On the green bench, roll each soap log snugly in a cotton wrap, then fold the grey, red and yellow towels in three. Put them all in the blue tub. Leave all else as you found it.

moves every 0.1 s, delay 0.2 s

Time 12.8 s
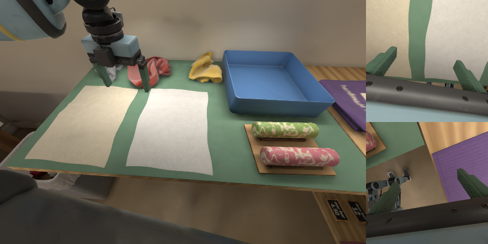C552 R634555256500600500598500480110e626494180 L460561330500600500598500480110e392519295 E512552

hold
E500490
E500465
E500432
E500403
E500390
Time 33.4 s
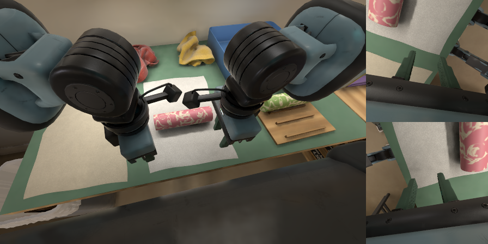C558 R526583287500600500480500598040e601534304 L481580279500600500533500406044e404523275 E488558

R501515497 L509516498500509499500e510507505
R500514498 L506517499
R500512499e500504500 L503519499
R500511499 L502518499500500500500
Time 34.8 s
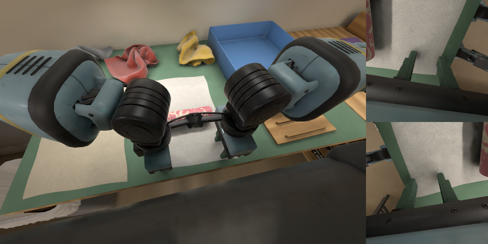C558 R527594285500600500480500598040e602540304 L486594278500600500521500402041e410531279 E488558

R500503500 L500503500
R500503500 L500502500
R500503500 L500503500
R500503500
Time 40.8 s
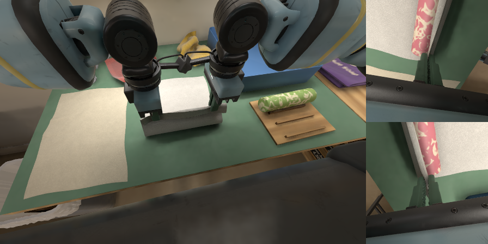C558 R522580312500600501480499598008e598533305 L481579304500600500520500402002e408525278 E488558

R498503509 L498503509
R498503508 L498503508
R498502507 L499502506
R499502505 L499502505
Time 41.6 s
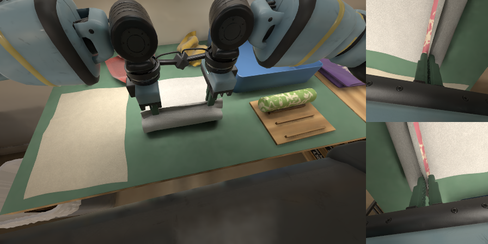C558 R520582318500600501480499598008e597535306 L480581309500600501520501402002e409527278 E488558

R499500504500500500508 L499500504500500500514
R498500507500500500518 L498500508500500500524
R498500508 L498500509
R499500508500500500509 L499500508500500500512
R499501508 L499500508
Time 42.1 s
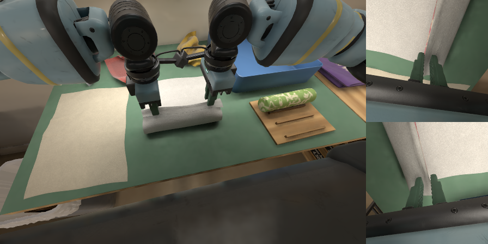C558 R520582320500600501480499598026e596535307 L479581311500600500520501402026e410527278 E488558

R498501508 L498501508
R498501508 L498501508e503497501
R498501508 L498501508
R499501508 L498501508
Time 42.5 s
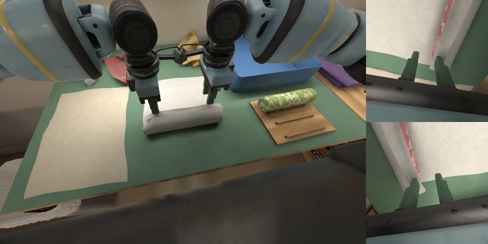C558 R519582323500600501480499598032e594535307 L478581315500600500520500402032e411527279 E488558

R499500508 L498501507
R499498507 L499499507
R499495505 L499495506
R499491503e499492500 L500491502
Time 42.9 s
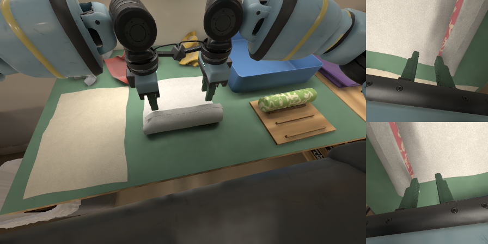C558 R519582326500600501479499598032e593535307 L478581318500600500520500402032e412527279 E488558

R500488499 L501488499
R501488494 L501487495
R502489490 L502489491
R503492487 L503492487
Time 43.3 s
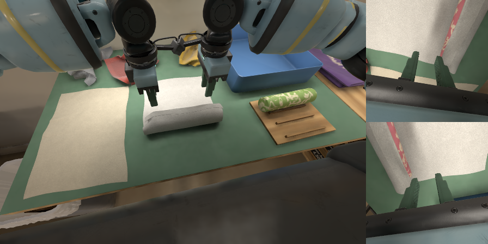C558 R518578327500600501479499598032e593532307 L478577319500600500520501402032e412525279 E488558

R503495486 L503495485
R502498490 L501498490
hold
L500500500
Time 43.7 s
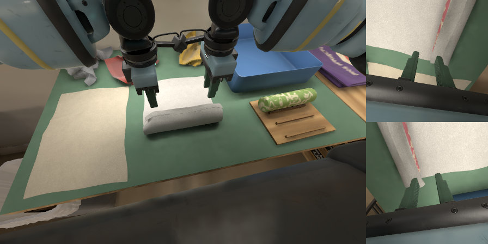C558 R520575322500600501479499598032e595531307 L479574313500600501520501402032e410524278 E488558

hold
L501500499
R500500497 L501500497
R500500493 L503501493
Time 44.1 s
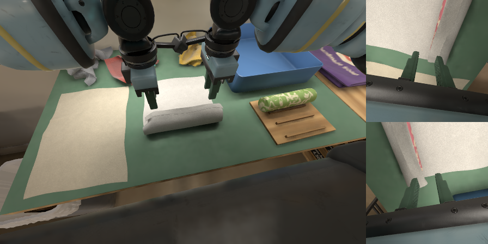C558 R520575321500600501480499598032e595531307 L479574313500600501520501402032e410524278 E488558

R500501489 L504501490
R501502486 L505502487
R501503484 L505502486e499498499
R500504484 L506503485e499497499
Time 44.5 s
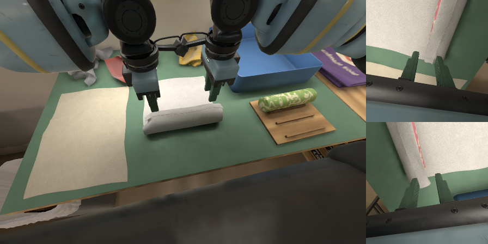C558 R520576318500600501480499598032e596531306 L480575310500600501520501402032e410524278 E488558

R500504484 L506504485e500499500
R501505484 L506505485e500500500
R501507485 L506506485
R500508486 L505508486
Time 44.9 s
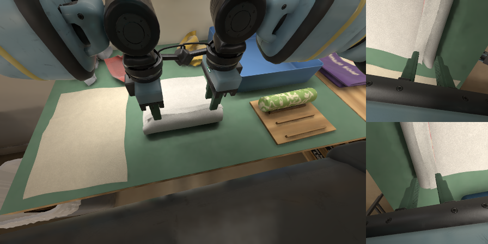C558 R520577311500600501479499598032e597532306 L483576303500600501520501402032e410523278 E488558

R500509489 L504509489
R500511491 L503511492
R500510495 L501511496
R500508499e500502500 L500509499
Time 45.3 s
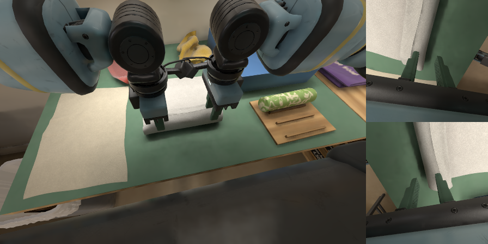C558 R520581305500600501480499598032e597534306 L485580298500600501520501402032e410525278 E488558

R500505500e500499500
hold
hold
hold
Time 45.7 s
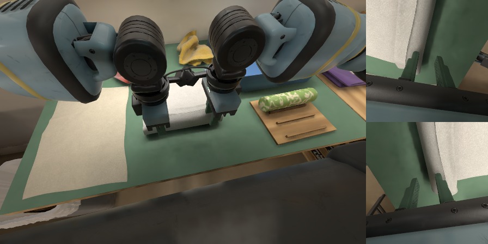C558 R520583304500600501479499598032e597534306 L485582297500600501520501402032e410526278 E488558

L500501500
R500501500
R500502500 L500502500
hold
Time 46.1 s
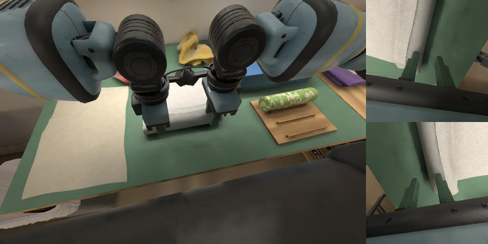C558 R520583304500600501480499598032e597534306 L485582297500600501520501402032e410526278 E488558

R500503500
hold
R500502501 L500502501
R500501503 L499501503
R499501506 L499501506
R498501509 L498500509
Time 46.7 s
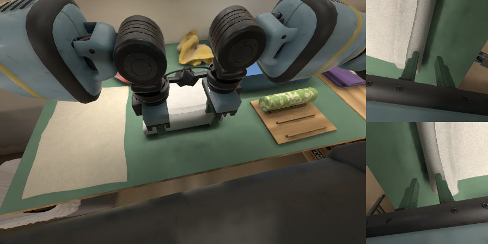C558 R520583304500600501480499598032e597534306 L485582297500600501520501402031e410526279 E488558

R498501511 L497501511
R498501512 L497502513
R497501513 L497502514
R497502514 L497502514
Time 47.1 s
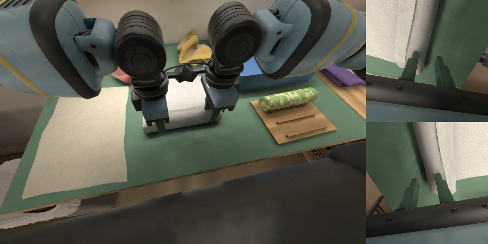C558 R519583308500600501480499598032e596534306 L484582301500600501520501402031e411526279 E488558

R497502515 L496502514
R498502514 L496503514
R498502514 L497503514
R497503514 L497503514
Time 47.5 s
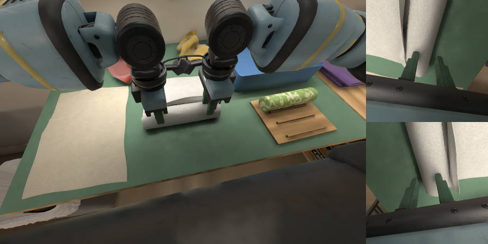C558 R518583314500600501480499598032e595534307 L483581307500600501520501402032e411527279 E488558

R497503514 L497503515
R497502514 L497504514
R497502514 L497503513
R497501513 L497500513
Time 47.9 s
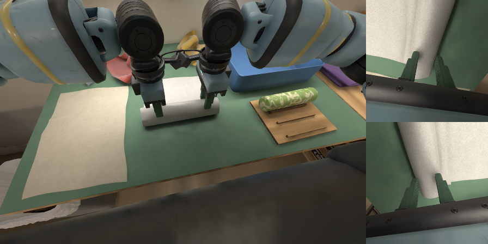C558 R517584320500600501479500598032e593535308 L482582313500600501520501402032e412528280 E488558

R497500513 L497498514
R498500513 L497499514
R498500514 L497500514
R497500514 L498500514
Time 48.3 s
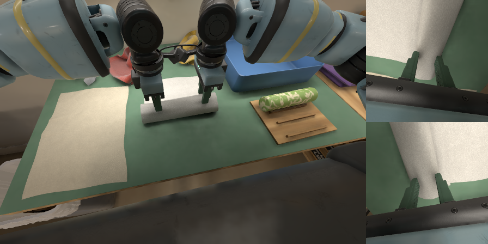C558 R516584326500600501479500598032e590536308 L480582319500600500520500402032e414529280 E488558

R497501514 L498501514
R497502514 L497502514
R497502514 L497503514
R497502514 L497503514
